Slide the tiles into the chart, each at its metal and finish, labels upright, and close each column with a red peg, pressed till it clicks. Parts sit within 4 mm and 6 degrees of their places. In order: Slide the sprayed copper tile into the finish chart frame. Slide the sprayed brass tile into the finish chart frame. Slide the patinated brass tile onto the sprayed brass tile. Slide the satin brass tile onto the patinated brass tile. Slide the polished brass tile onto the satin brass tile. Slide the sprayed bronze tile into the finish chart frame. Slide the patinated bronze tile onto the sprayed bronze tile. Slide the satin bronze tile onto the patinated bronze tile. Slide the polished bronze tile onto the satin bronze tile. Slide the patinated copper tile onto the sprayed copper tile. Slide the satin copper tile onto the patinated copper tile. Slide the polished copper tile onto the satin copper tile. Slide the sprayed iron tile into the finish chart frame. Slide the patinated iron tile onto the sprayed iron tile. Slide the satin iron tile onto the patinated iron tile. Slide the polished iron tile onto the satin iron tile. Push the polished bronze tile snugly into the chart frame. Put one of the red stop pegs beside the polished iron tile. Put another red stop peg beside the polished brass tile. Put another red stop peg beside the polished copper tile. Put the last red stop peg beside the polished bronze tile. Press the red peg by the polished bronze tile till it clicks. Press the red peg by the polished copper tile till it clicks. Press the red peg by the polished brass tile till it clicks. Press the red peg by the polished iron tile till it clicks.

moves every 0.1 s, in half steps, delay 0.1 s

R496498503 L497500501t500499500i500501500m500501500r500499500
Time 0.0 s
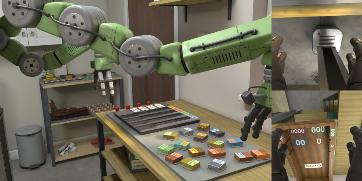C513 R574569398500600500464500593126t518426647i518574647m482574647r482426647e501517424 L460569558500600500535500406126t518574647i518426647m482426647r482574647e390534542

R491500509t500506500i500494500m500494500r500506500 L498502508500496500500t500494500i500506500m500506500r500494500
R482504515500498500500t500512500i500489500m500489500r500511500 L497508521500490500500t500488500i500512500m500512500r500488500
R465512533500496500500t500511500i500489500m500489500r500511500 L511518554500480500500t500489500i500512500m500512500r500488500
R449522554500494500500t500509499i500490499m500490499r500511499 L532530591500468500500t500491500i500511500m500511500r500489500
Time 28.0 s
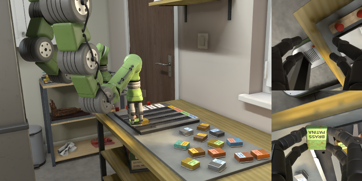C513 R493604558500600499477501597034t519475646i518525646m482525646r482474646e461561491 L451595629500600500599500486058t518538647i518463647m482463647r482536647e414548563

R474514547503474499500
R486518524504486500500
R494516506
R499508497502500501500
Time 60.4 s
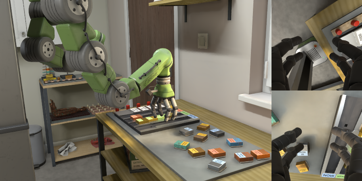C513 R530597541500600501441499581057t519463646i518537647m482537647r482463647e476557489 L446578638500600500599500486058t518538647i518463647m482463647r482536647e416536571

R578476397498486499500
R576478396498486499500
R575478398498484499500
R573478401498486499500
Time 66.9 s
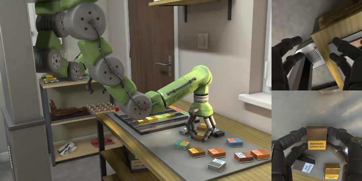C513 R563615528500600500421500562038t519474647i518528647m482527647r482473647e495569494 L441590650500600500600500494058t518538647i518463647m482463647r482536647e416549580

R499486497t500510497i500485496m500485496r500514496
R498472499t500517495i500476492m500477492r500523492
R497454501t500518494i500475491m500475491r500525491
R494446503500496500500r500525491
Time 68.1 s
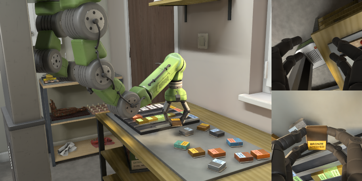C513 R537604548501600500400501490034t519475646i518526646m482525646r482475646e484568499 L440590650500600500600500494058t518538647i518463647m482463647r482536647e416549580

R398498576502412501500
R398498576502412501500
R398498576502414501500
R397498578502414501500
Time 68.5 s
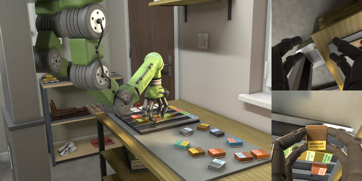C513 R513604567500600500431500428034t519475646i518526646m482525646r482475646e475567505 L441590650500600500600500494058t518538647i518463647m482463647r482536647e416549580

R398498576502414501500
R398498576501414503500
R400498577501414503500
R400498577502414501500
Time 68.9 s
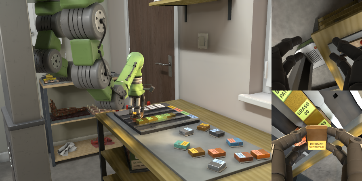C513 R492604583500600499487499401034t519475646i518526646m482525646r482475646e470564514 L441590650500600500600500494058t518538647i518463647m482463647r482536647e416549580

R406498569502420501500
R418500560502430501500
R441508545503450502500
R464516528503470502500
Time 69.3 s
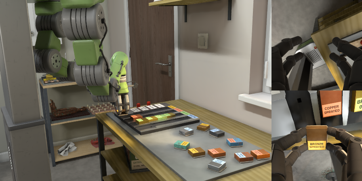C513 R474605597500600499536499407034t519475646i518526646m482525646r482475646e465560523 L440591651500600500600500494058t518538647i518463647m482463647r482536647e416549580

R484518512502486501500
R496514503
R501506498
R500502496
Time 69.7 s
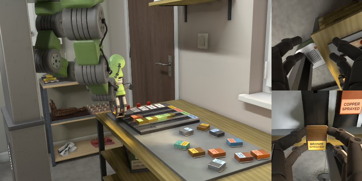C513 R472608599500600499542499409034t519475646i518526646m482525646r482475646e464560524 L441590650500600500600500494058t518538647i518463647m482463647r482536647e416549580

hold
hold
R503498499502498501500
R503498502
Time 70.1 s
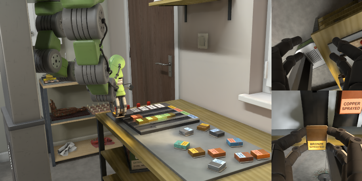C513 R472608598499600500543500410034t519475646i518526646m482525646r482475646e464561523 L440590650500600500600500494058t518538647i518463647m482463647r482536647e416549580

R505504503500498500500
R505510503
R506514501
R511512504
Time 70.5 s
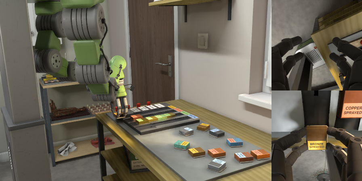C513 R474610600499600499543500410034t519475646i518526646m482525646r482475646e465560524 L441591650500600500600500494058t518538647i518463647m482463647r482536647e416549580

R526506510
R541502516
R553498520
R552498522
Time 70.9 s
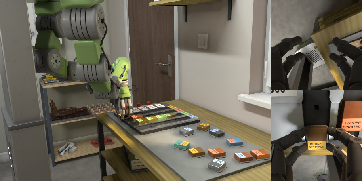C513 R480612602499600499543500410034t519475646i518526646m482525646r482475646e467559527 L440590650500600500600500494058t518538647i518463647m482463647r482536647e416549580

R543498517
R526498510
R512498502
hold
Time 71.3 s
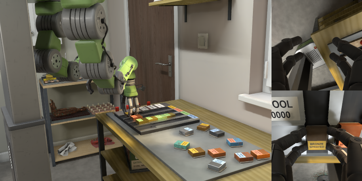C513 R488612606499600499543500410034t519475646i518526646m482525646r482475646e471555531 L441591651500600500600500494058t518538647i518463647m482463647r482536647e416549580

R499498497501498498500
hold
hold
R503498499t500513496i500481494m500481494r500519494
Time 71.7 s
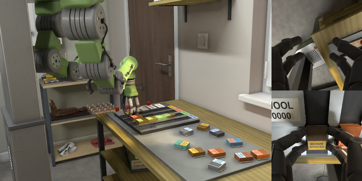C513 R488612606500600500544500410034t519475646i518526646m482525646r482475646e471555531 L441590650500600500600500494058t518538647i518463647m482463647r482536647e416549580

R504498500t500504499i500493499m500493499r500507499
Rt500499500i500501500m500501500r500499500
Rt500499500i500501500m500501500r500499500
R503496499t500498500i500502500m500502500r500498500
R503492499t500498500i500502500m500502500r500498500
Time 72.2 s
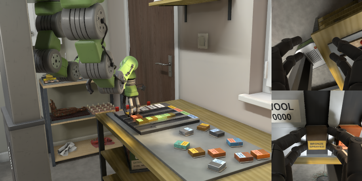C513 R489611606500600500544500410038t519473646i518527647m482527647r482473647e471555532 L440590650500600500600500494058t518538647i518463647m482463647r482536647e416549580

R502478497t500494500i500506500m500506500r500494500
R503464495500502500500t500491500i500511500m500509500r500491500
R508468482500506500500i500508500
R518480464500510500500
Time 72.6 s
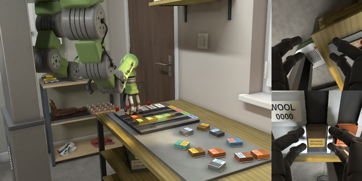C513 R489607606500600500543500410053t519466646i518535647m482534647r482466647e472554531 L441591651500600500600500494058t518538647i518463647m482463647r482536647e416549580

R530492439500518500500
R542496416500524500500
R553500397500530500500
R559500386500534500500
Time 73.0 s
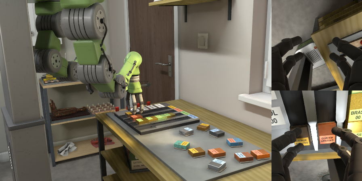C513 R495605595500600500532500405058t519463646i518537647m482537647r482463647e473559523 L441591651500600500600500494058t518538647i518463647m482463647r482536647e416549580

R561500383497534501500
R560500385497534501500
R560500385497534501500
R561502383498536499500
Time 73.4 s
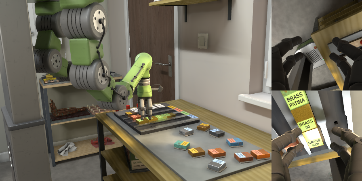C513 R509605569499600501506501400058t519463646i518537647m482537647r482463647e474566502 L441590650500600500600500494058t518538647i518463647m482463647r482536647e416549580

R561500383498536499500
R561500383497534501500
R561500383497534501500
R561502383498534499500
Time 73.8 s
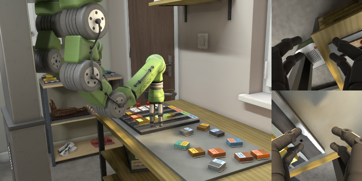C513 R520605548499600501484501401058t519463646i518537647m482537647r482463647e472567492 L441590650500600500600500494058t518538647i518463647m482463647r482536647e416549580

R561502383497536498500
R559500386497534498500
R554500399498530499500
R545504415498526499500
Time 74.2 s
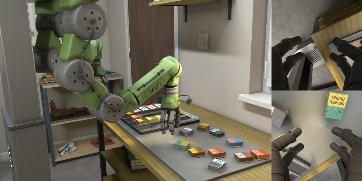C513 R532605524500600501460500408058t519463646i518537647m482537647r482463647e471567485 L441590650500600500600500494058t518538647i518463647m482463647r482536647e416549580

R530514441498518499500
R517520466498510499500
R506516485
R501508494
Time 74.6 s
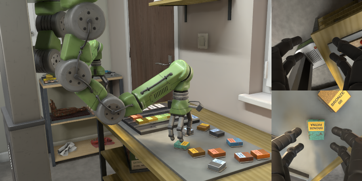C513 R540608511500600501447500415058t519463646i518537647m482537647r482463647e472568482 L441590650500600500600500494058t518538647i518463647m482463647r482536647e416549580

hold
Re497476501
Re497476501
hold
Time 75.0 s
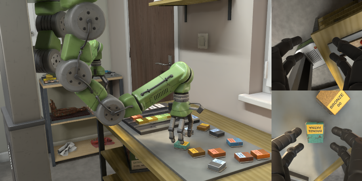C513 R540609511500600500447500415058t519463646i518537647m482537647r482463647e472568482 L441590650500600500600500494058t518538647i518463647m482463647r482536647e416549580

R500502500t500503500i500497500m500497500r500503500
R502508501t500505500i500495500m500495500r500505500
R501516503i500495500m500495500r500505500
R499526502t500505500i500495500m500495500r500505500
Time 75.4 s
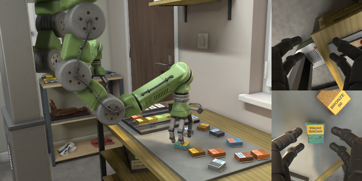C513 R540610511500600500447500415051t519467646i518534647m482534647r482466647e472569482 L441590650500600500600500494058t518538647i518463647m482463647r482536647e416549580

R500532500t500505500i500495500m500494500r500506500
R500524500t500505500i500494500m500494500r500506500
R500512500t500505500i500494500m500494500r500506500
R498502499500500500500t500505500i500494500m500494500r500506500
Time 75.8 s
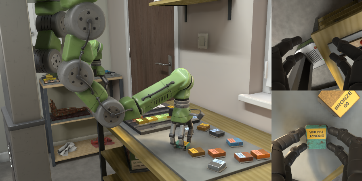C513 R540615512500600500447500415041t519472647i518529647m482528647r482472647e471570482 L441590650500600500600500494058t518538647i518463647m482463647r482536647e416549580

Rt500501500i500498499m500498499r500502499
Rt500506498i500489497m500489497r500511497
R498498499t500513496i500480493m500479493r500521493
R499484497t500518494i500474491m500474490r500527490
R500470500r500526490
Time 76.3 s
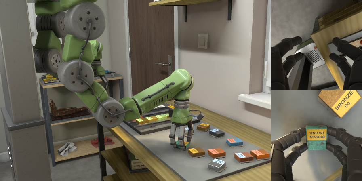C513 R540616512499600500447500415035t519474646i518526646m482526647r482474647e471571482 L441590650500600500600500494058t518538647i518463647m482463647r482536647e416549580

R497454501500502500500
R493446505500504500500
R483456518500514500500
R470476538500528500500
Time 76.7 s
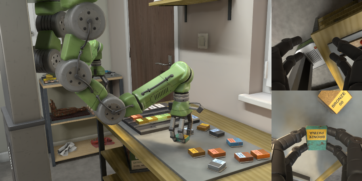C513 R540607512500600500446500416034t519475646i518525646m482525646r482475646e472567483 L441590650500600500600500494058t518538647i518463647m482463647r482536647e416549580

R449490563500546500500
R434496582499560502500
R424498595501568503500
R421498600502572501500
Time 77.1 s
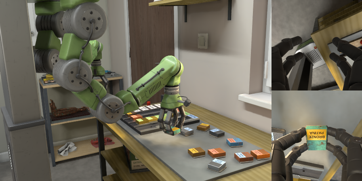C513 R530604524500600499424500436034t519475646i518525646m482525646r482475646e470568484 L441590650500600500600500494058t518538647i518463647m482463647r482536647e416549580

R421500600502572501500
R421500600502572501500
R418500601502574501500
R418498601502574501500
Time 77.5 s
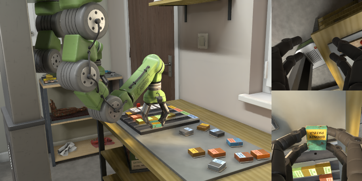C513 R512604548500600500401500488034t519475646i518525646m482525646r482475646e469569492 L441590650500600500600500494058t518538647i518463647m482463647r482536647e416549580

R418498601502574501500
R420498602502572501500
R420498602502572501500
R421498600502572501500
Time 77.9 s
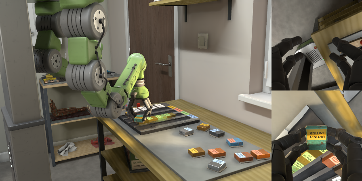C513 R495604570501600499408501540034t519475646i518525646m482525646r482475646e469569505 L441590650500600500600500494058t518538647i518463647m482463647r482536647e416549580

R419498599502574501500
R423498597503572502500
R434498582503562502500
R447502567502548501500
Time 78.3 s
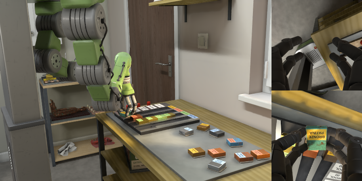C513 R481604588501600499436501577034t519475646i518525646m482525646r482475646e466568517 L441591651500600500600500494058t518538647i518463647m482463647r482536647e416549580

R466512541502532501500
R484520521503518502500
R494518506
R499508502
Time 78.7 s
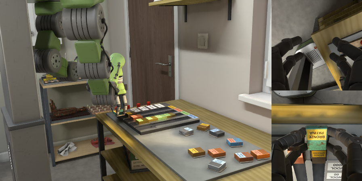C513 R473608598500600500458500591034t519475646i518525646m482525646r482475646e464565524 L440591651500600500600500494058t518538647i518463647m482463647r482536647e416549580

hold
hold
hold
R501506498500498500500
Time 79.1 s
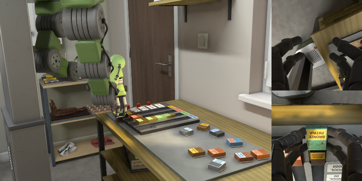C513 R473608599500600500458500591034t519475646i518525646m482525646r482475646e464565524 L441590650500600500600500494058t518538647i518463647m482463647r482536647e416549580

R503514499
R506516501
R510514503
R519508506
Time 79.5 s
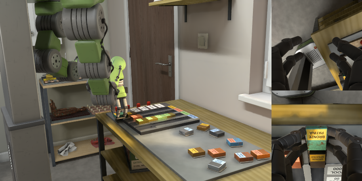C513 R473611599500600500457500590034t519475646i518525646m482525646r482475646e464565524 L441590650500600500600500494058t518538647i518463647m482463647r482536647e416549580

R529502509
R538498514
R541498516
R541498516501498498500
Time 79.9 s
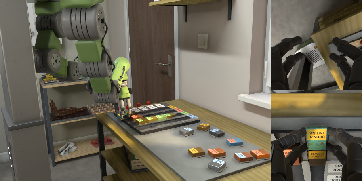C513 R479612602500600500457500590034t519475646i518525646m482525646r482475646e467563527 L440590650500600500600500494058t518538647i518463647m482463647r482536647e416549580

R537498516
R528498511
R519498506
L499498497
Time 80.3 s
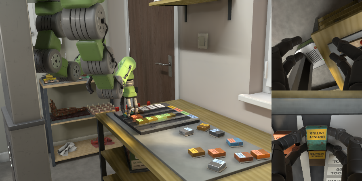C513 R487612605500600500456500590034t519475646i518525646m482525646r482475646e470559530 L441591651500600500600500494058t518538647i518463647m482463647r482536647e416549580

hold
hold
R503498499t500509497i500487496m500487496r500513496
R506498501t500499500i500499500m500499500r500501500
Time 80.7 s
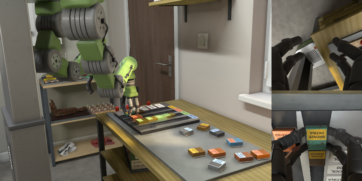C513 R488612606500600500456500590035t519475646i518525646m482525646r482475646e471559531 L441591650500600500600500494058t518538647i518463647m482463647r482536647e416549580

Ri500501500m500501500r500499500
Rt500499500i500501500m500501500r500499500
R501496498t500498500i500502500m500502500r500498500
R501492498t500497500i500502500m500502500r500497500
R501478498t500492500i500508500m500509500r500491500
